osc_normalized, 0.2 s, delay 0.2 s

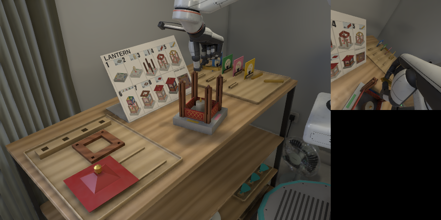R 592 156 202, -2 -7 -100, 4 -100 7, 0, tips 24 50 154, 26 80 157, 9 64 89, -14 60 80, -31 60 72. Base. Camera 130 1059 585, 52 -70 -49, -82 -56 -6

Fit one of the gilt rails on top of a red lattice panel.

[0.001, 0.002, -0.001, -0.002, -0.002, 0.005, 1.00, 0.000, 0.000, 0.000, 0.000, 0.000, 0.000, 0.000, 0.000, 0.000, 0.000, 0.000, 0.000, 0.000, 0.000, 0.000, 0.000, 0.000, 0.000]
